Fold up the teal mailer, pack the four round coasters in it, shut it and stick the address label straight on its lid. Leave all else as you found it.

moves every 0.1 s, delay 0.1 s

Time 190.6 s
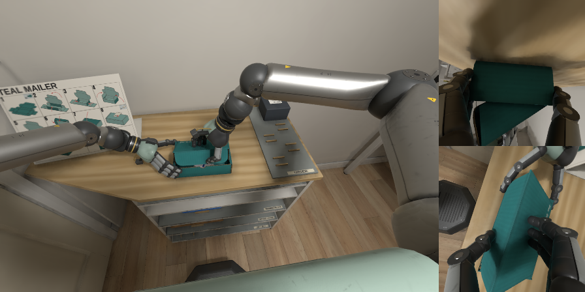C550 R486623348457590504454474585056t500461645i523535646m500535646r477536647e588551324 L457640354581559506492500600126t500578643i523428646m500425646r477427646e372559283 E492550

R502510495498500500500
R502510491497500500500t500501500
Rt500505499i500498500m500498500r500495500
Rt500506499i500497500m500497500
hold
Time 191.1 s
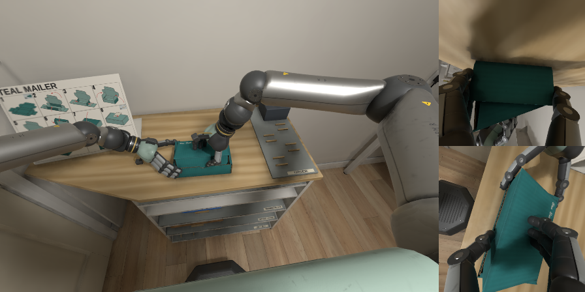C550 R487627347457590505455474586056t500462645i523535646m500535646r477540647e588554324 L457640354581559507492500600126t500578643i523428646m500424646r477426647e372559283 E492550

hold
R500506494499500492500 Lt500492504i500506502m500504502r500502501
R499510491501500485500e465486512 Lt500499500i500501500m500501500r500501500
R498511490502500483500 Lt500501500i500499500m500499500r500499500
R498511488502500483500t500504500i500499500m500497500r500491500
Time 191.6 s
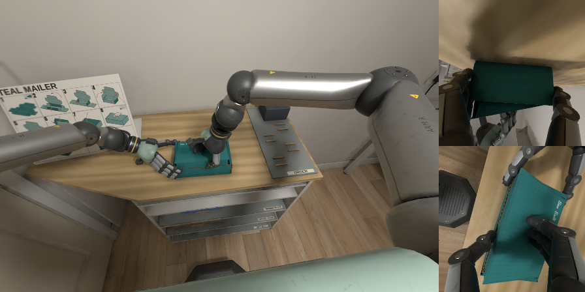C550 R487630346470595507453478585052t500464645i523533646m500534647r477542647e582551326 L457640353581559506492500600126t500580642i523427646m500423645r477426646e372560283 E492550

R499513488501500483500t500502500m500498500e453485508 Li500499500m500499499r500499499
R499513490500501484500t500497500i500503500m500502500r500493499e454483505 Lt500500501i500499500
R500510493500501490500r500492499e470491502 Lt500503498i500496499m500497497r500497498
R501508495m500503500r500492500e486499500 Lt500506496i500492496m500492495r500493496
R502508497m500502501r500490500e495502500 Lt500508493i500490494m500489493r500489493
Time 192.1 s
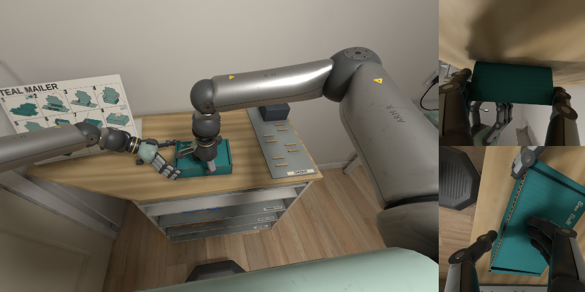C550 R487634343493599513450486586053t500464644i523535646m500535646r477540646e562543330 L457641354581559507492500600126t500583641i523423645m500421643r477422644e372560284 E492550

Re498506501 Lt500509493i500489492m500488492r500489492
Rr500490501 Lt500509493i500488492m500487492r500489492
Ri500502501m500502502r500489501 Lt500507495i500491494m500492495
Rm500503502r500488501
Rr500487500 Lt500502498m500501500
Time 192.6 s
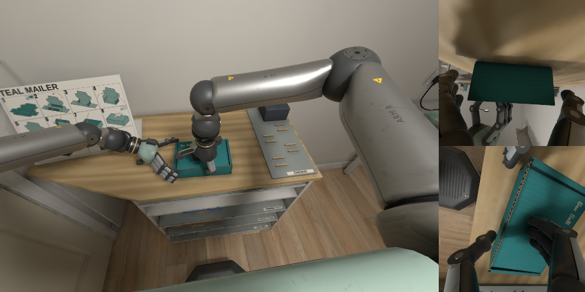C550 R486634343493599514450485585053t500463644i523536647m500534646r477540647e561543330 L457641354581559506492500600126t500593633i523408635m500405633r477408635e372560284 E492550

Rm500504501
Ri500499499r500486499
Rm500505501 L501499500
Ri500499500r500485499 L502499501
Rm500506501r500485499
Rr500484499
Rm500507502
Rr500483499
R507499497497497499500t500496501i500504500m500511501r500487499e503492499 L495489498499499503500t500498502i500503502m500504503r500504503
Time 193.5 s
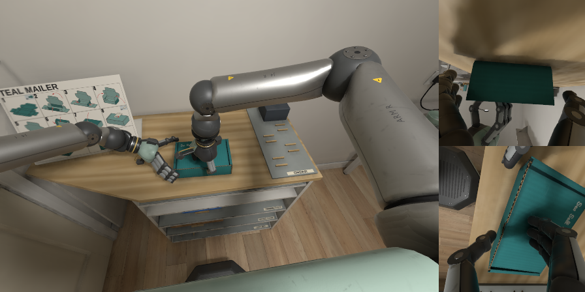C550 R486634344493599514450485585054t500463644i523535647m500535646r477539647e561543330 L458641354581559506492500600126t500595632i523407635m500407634r477407634e373560284 E492550

R516484500498493500500t500492501i500508500m500515501r500491500e515478496 L485470496498496508500t500494505i500506504m500507505r500507505
R524471504501488501500t500489500i500510500m500512499r500502500e529475493 L484455494496493515500t500491507i500509506m500510507r500510507
R532467505504484502500t500488500i500511500r500518501e541479490 L493448490494490521500t500489508i500511507m500511508r500512508
R538472506506481502500t500487500i500512500m500506499r500523500e548486487 L502449488493489524500t500488508i500512507m500512507r500512507
R540477509506481502500t500487500i500512500m500508500r500523500e550491484 L507454490492488525500t500488507i500511506m500511506r500510506
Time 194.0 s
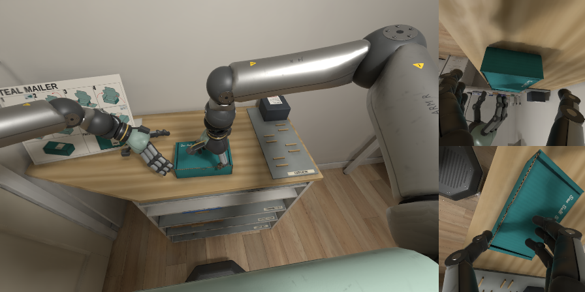C550 R496624345490598515436482575077t500454645i523545647m500549647r477534647e574533326 L452625351566574511481502598126t500588637i523415640m500415640r477416641e369545279 E492550

R540479511507480502500t500487500i500512500m500510500r500518500e553492479 L510457492492488526500t500493503i500502501m500504501r500502501
R540481511507479502500t500488500i500512500m500511500r500515500 L512459491493488526500t500499500i500498499m500499500
R541481510507479502500t500488500i500512500m500511500r500513500 L510468492494490521500t500499501i500500501m500501501r500501501
R541482509507479503500t500487499i500511499m500510499r500512499 L505485495497495510500i500502502r500503502
R540483510508479503500t500488500i500511500m500510500r500509500 L501497498499499503500t500497502m500504502
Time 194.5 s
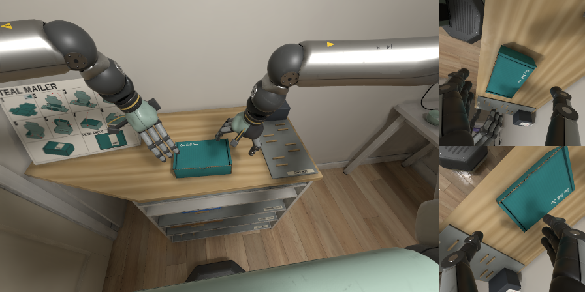C550 R517613350478595521414471542109t500437645i523563647m500563647r477563647e602530314 L454603347524596511459500591126t500579643i523421644m500422645r477423645e383521287 E492550

R539484510508479502500t500492500i500507500m500507500r500507500 Lt500494503i500503501m500503501r500503501
R529488507506484501500t500495500i500504500m500505500r500504500 Lt500484506i500508503m500508503r500508503
R514494504503492500500 Lt500499500i500502501m500501501r500501500
Lt500493502i500505502m500504501r500504501
R499500499 Lt500506498i500498500m500497499r500496499
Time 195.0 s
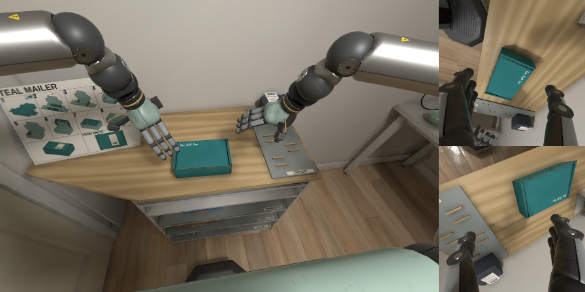C550 R534606355467592522407464510126t500425645i523574647m500574647r477574647e620534299 L454602347522597510458500591123t500570647i523428647m500429648r477429648e384520289 E492550

Lr500497499
Li500498499
hold
L500499497
hold
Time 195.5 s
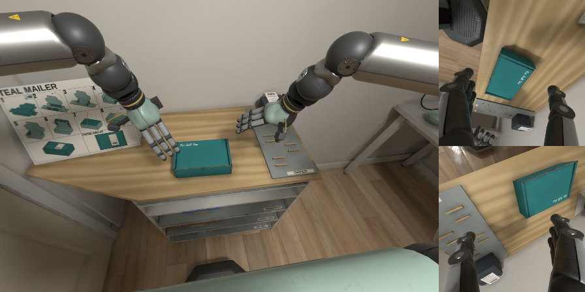C550 R534606354467592522407464510126t500424645i523574647m500574647r477574647e620534299 L454602347522597510459500591126t500575645i523427647m500427647r477426647e385519288 E492550

hold
R499499498
hold
hold
B499494505
B497485514
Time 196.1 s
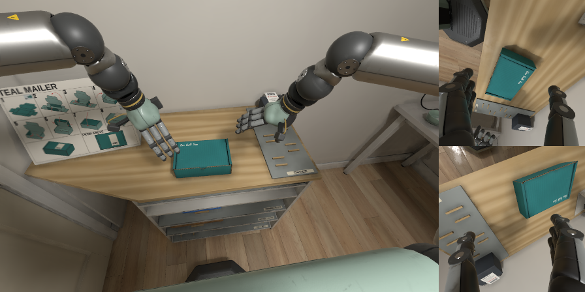C550 R534606354467592522407464510126t500424645i523574647m500574647r477574647e620534299 L454602346522597510459500591126t500576645i523426647m500427647r477426647e384520288 E492550

B496474524
B495463532
B494454540
R503500500 B493446548
B493442552
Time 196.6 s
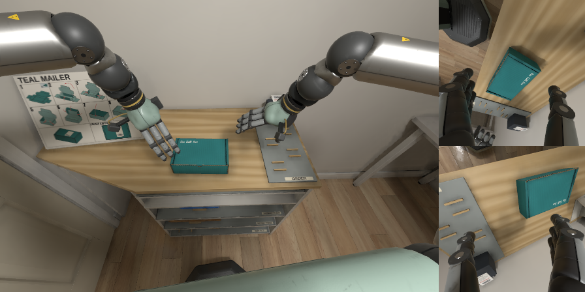C550 R534606354467592522407464510126t500424645i523574647m500574647r477574647e619534297 L454602346522597510459500591126t500576645i523426647m500427647r477426647e383519291 E492550

B492437557
B492436558
B492436558
B493437557
B493439555
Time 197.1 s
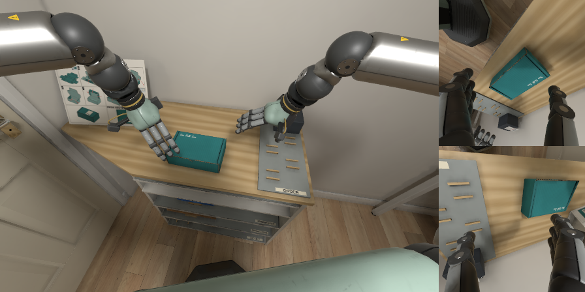C550 R534606355467592522407464510126t500424645i523574647m500574647r477574647e618534297 L454602347522597510459500591126t500576645i523426647m500427647r477426647e382520291 E492550

B493445550
B494454542
B495460536
B496471526
B497481517
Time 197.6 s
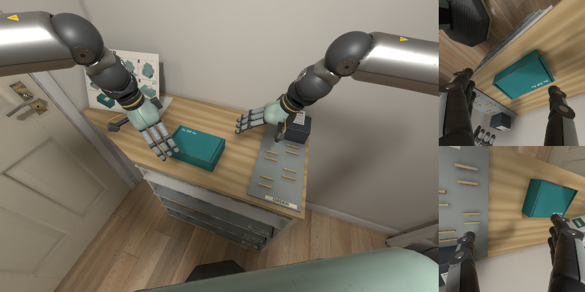C550 R533606355467592522407464510126t500424645i523574647m500574647r477574647e618534298 L454602347522597510459500591126t500576645i523426647m500427647r477426647e382520290 E492550

B498492507
hold
hold
hold
hold
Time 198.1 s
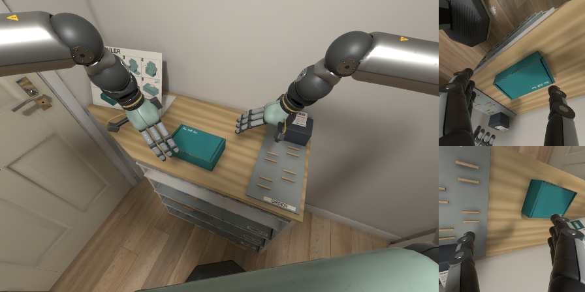C550 R534606354467592522407465510126t500424645i523574647m500574647r477574647e620534299 L454602346522597510458500591126t500576645i523426647m500427647r477426647e385520288 E492550

hold
hold
hold
hold
hold
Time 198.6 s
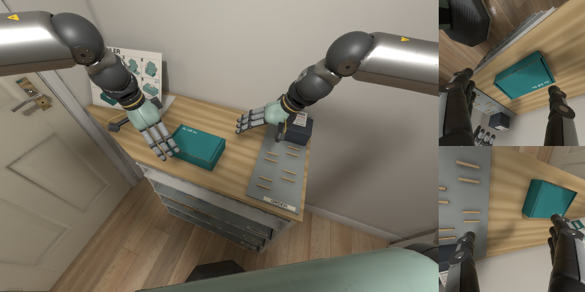C550 R534606354467592522407464510126t500424645i523574647m500574647r477574647e620534299 L454602346522597510459500591126t500576645i523426647m500427647r477426647e384520288 E492550

Ri500504498r500504498
Ri500513493r500513494
Ri500517491r500519490
Ri500522486r500516491
Ri500514491r500513491
Ri500511492r500509493
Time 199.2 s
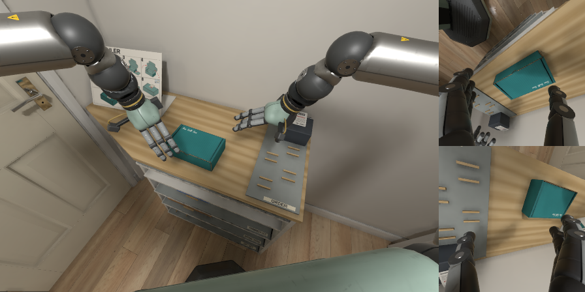C550 R534606354467592522407464510126t500424645i523590638m500574647r477591639e620534299 L454602346522597510459500591126t500576645i523426647m500427647r477426647e384520288 E492550

Ri500507495r500509493
hold
R501499499t500502500m500498500
R511498500502501502500t500505500m500495500r500502498
R522496502503502504500t500508500m500492500r500501499
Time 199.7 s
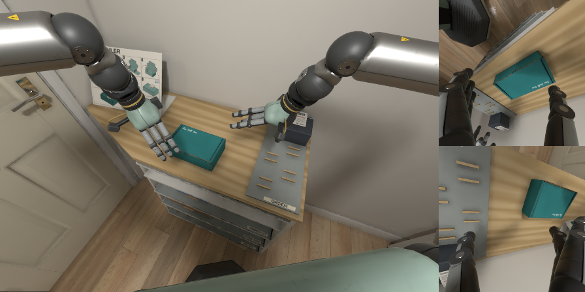C550 R534606354467592522407464510126t500425645i523602630m500574647r477602630e620534299 L454602346522597510459500591126t500576645i523426647m500427647r477426647e384520288 E492550

R528495503504502505500t500510500m500490500
R529496504504502505500t500510500m500490500
R529497506504502505500t500509500m500489500
R527497507504502505500t500507499m500489499
R526498507504502505500t500506499m500489500
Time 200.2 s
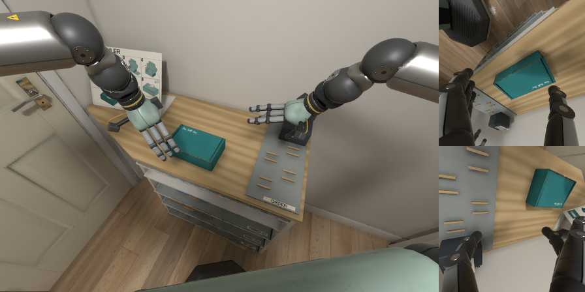C550 R548604357460587530411455510104t500438646i523601630m500559647r477602629e631541285 L454602346522597510459500591126t500576645i523426647m500427647r477426647e384520288 E492550

R527499507504502506500t500506499m500489500
R528500507504502506500t500507499m500489500
R527499509505502505500t500508500m500488500
R525500509505502505500t500508500m500488500
R526501510504502506500t500509500m500488500
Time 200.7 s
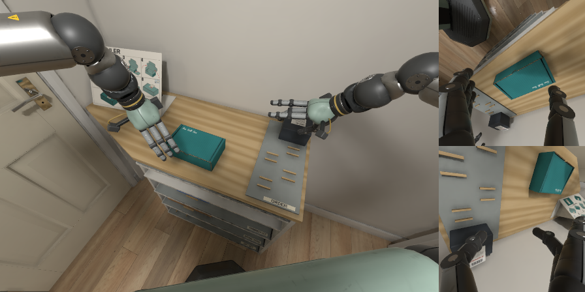C550 R563604362452579538417445509079t500447645i523601631m500543646r477602629e638548271 L454602346522597510459500591126t500576645i523426647m500427647r477426647e384520288 E492550

R525502511504502506500t500509500m500488500
R525503511505502506500t500509500m500488500
R525503512505503506500t500509500m500488500
R524503512504503506500t500509500m500493500
R523504513505502506500t500511500m500495500
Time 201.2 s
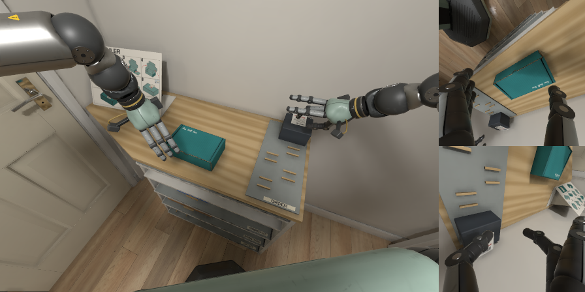C550 R577606369445570546424435508050t500458645i523601631m500525647r477602629e640552263 L454602347522597510459500591126t500576645i523426647m500427647r477426647e384520288 E492550

R523505514505502506500t500512500m500496500
R522505514505502506500t500512500
R521505514505503506500t500512500
R522506515505503506500t500503499i500501499m500495498
R521506515505502506500t500509497i500499501m500484494r500496503
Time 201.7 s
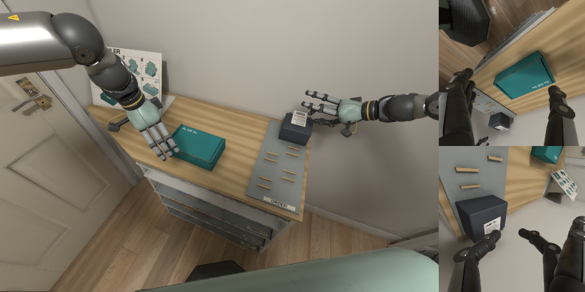C550 R590609377439558554433426504029t500473645i523601631m500519647r477602629e640553261 L454602347522597510459500591126t500576645i523426647m500427647r477426647e384520288 E492550

R520507515505502506500t500502500i500502498m500501500r500500499
R520508516505503506500t500503500i500502498m500499501r500501500
R519508517505503506500t500509498i500499500m500492497r500498502
R519507517505502507500t500501501i500503498m500505502r500501499
R518508517505502507500t500500501m500507502r500501499
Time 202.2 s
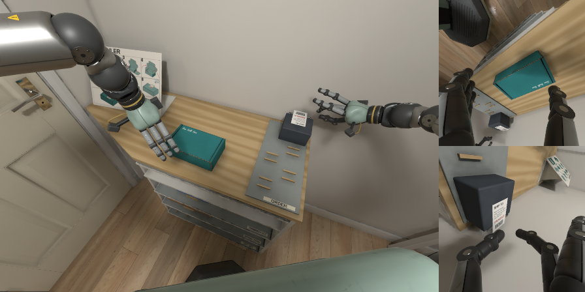C550 R602613387436546562442418500016t500479644i523600632m500512645r477602630e639554266 L454602347522597510459500591126t500576645i523426647m500427647r477426647e384520288 E492550

R518509518505503506500i500504496m500510503e492505525
R517509518505503506500i500503497
R516506517505502506500
R509505509503501504500i500504496
R502501502
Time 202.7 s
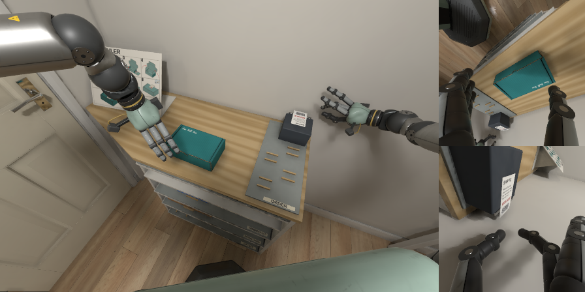C550 R612618397433533567452412495022t500480645i523600632m500519647r477602629e635559278 L454602346522597510459500591126t500576645i523426647m500427647r477426647e384520288 E492550

hold
hold
hold
hold
R499499500
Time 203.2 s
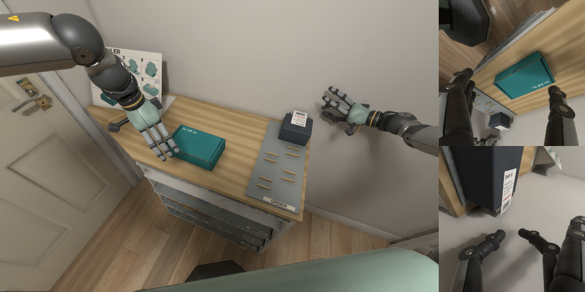C550 R613619398433531568453412494022t500480645i523600632m500519647r477602629e634560280 L454602346522597510459500591126t500576645i523426647m500427647r477426647e384520288 E492550

R499498500
hold
hold
hold
R498509502
R497520506
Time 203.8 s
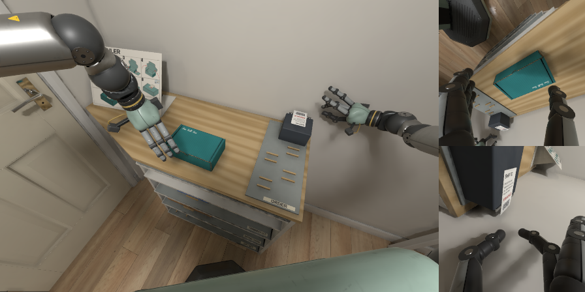C550 R613619398433531568453412494022t500480645i523600632m500519647r477602629e634560280 L454602346522597510459500591126t500576645i523426647m500427647r477426647e384520288 E492550

R493524508
R489522509
R484515509
R480508508
R480503507
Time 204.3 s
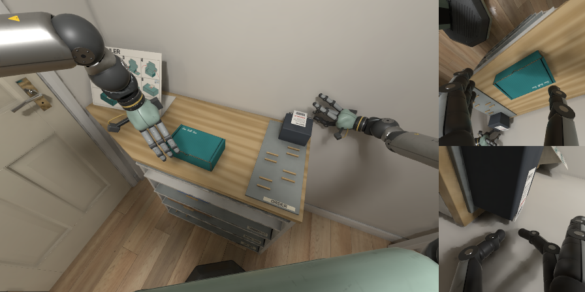C550 R608630403433531568453412494022t500480645i523600632m500519647r477602629e628568287 L454603346522597510459500591126t500576645i523426647m500427647r477426647e384520288 E492550

R482499506
R484499505
R487499504
R491498502
hold
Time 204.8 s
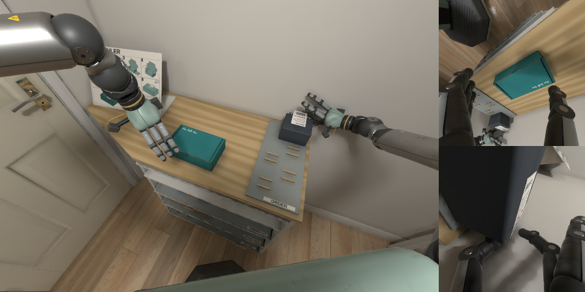C550 R600631407433531568453412494022t500480645i523600632m500519647r477602629e627569290 L454602346522597510459500591126t500576645i523426647m500427647r477426647e384520288 E492550

R499498499
hold
Rt500502500i500503497m500498500
Rt500505500m500495500
hold
Rt500505500m500495500
Rt500505500m500495500
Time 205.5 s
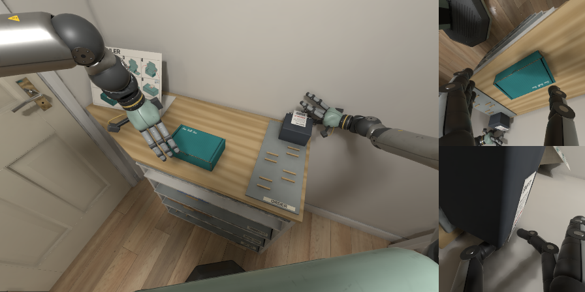C550 R599631408433531568453412494015t500483645i523599632m500516647r477602629e626569290 L454602346522597510459500591126t500576645i523426647m500427647r477426647e384520288 E492550

Rt500505500m500495500
Rt500505500m500495500
Rt500505500m500495500
Rt500505500m500495500
Rt500505500m500495500
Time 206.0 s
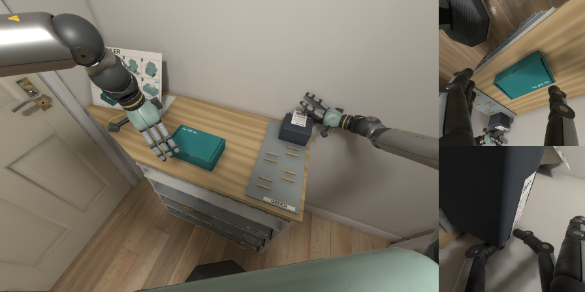C550 R599631408433531568453412494002t500489645i523599632m500509647r477602629e626569290 L454602346522597510459500591126t500576645i523426647m500427647r477426647e384520288 E492550

Rt500502499i500503497m500496498r500499501
Ri500500499m500495497r500497503
Rt500504498i500499501m500492497r500496504
Ri500499501r500495504
Rm500493498r500494505
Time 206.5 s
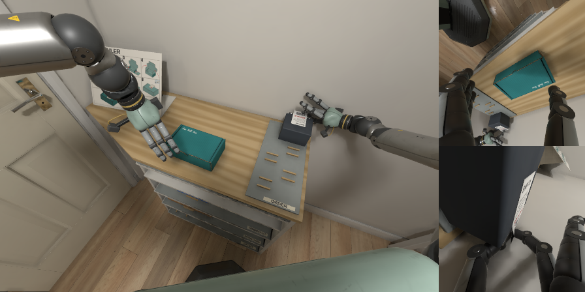C550 R599631408433531568453412494000t500491645i523597634m500507647r477600631e626569291 L454602346522597510459500591126t500576645i523426647m500427647r477426647e384520288 E492550

Rr500494504
Ri500499500r500494504
R499497498501500500500
R498489497505501498500
R498479495508501496500i500496503e507487494
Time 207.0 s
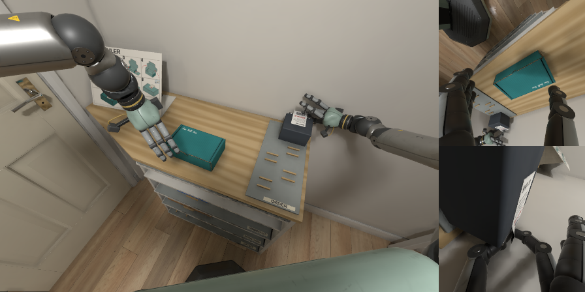C550 R599631408433531568453412494000t500492645i523595635m500507647r477592637e627569290 L454602346522597510459500591126t500576645i523426647m500427647r477426647e384520288 E492550

R497474492510500496500
R496473490510500496500i500496503
R495476489508500496500
R494477488507499497500
R494478487507499497500
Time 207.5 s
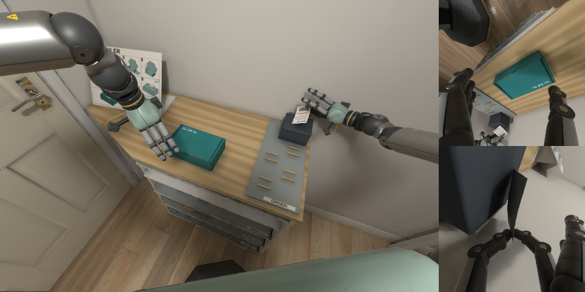C550 R597619404436524573446418480000t500492645i523591638m500506647r477591637e632561283 L454602346522597510459500591126t500576645i523426647m500427647r477426647e384519288 E492550

R494480487506500497500
R495487491504500499500
R498495496
hold
hold
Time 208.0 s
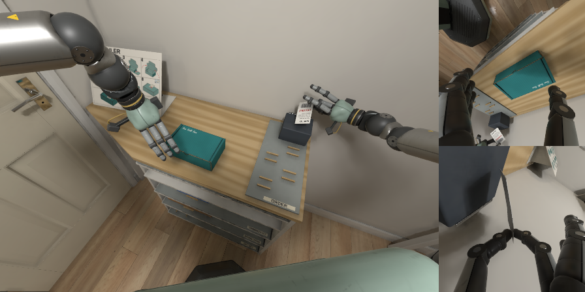C550 R595611400437520575444422473000t500492645i523591638m500506647r477591637e636558276 L454602347522597510459500591126t500576645i523426647m500427647r477426647e384520289 E492550

R488490488499500501500 L496498503496497495500t500498500i500502500m500501500r500502500
R476482478498500503500 L493496508491494491500t500495500i500506500m500505500r500506500
R468482477497500506500 L492495509489493489500t500492500i500509500m500508500r500509500
R464488481496500508500 L493496509490492489500t500490500i500510500m500510500r500510500
R462492485495500509500 L494498509490492490500t500490500i500510500m500510500r500510500
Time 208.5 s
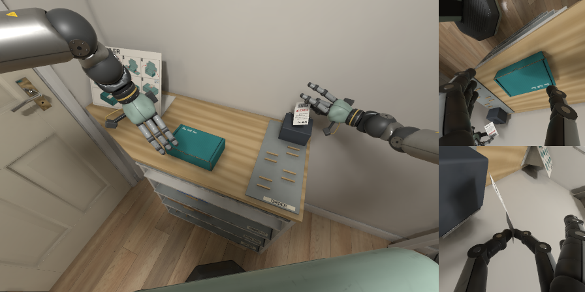C550 R586606393436518574448418475000t500492645i523591638m500506647r477591638e638556269 L452601350532595501453515587122t500571646i523432647m500432647r477432647e383522289 E492550

R461494486495500509500 L495499509489493490500t500492500i500510500m500511500r500510500
R462495488495500509500 L496499508490493489500t500493500i500511500m500510500r500511500
R461497488494500510500 L496499507490493489500t500494499i500511500m500510500r500511500
R460497489495500510500 L496499507490493490500t500493499i500511500m500511500r500511500
R459498490495501510500e494501518 L497499507490492490500t500493499i500511500m500511500r500511500
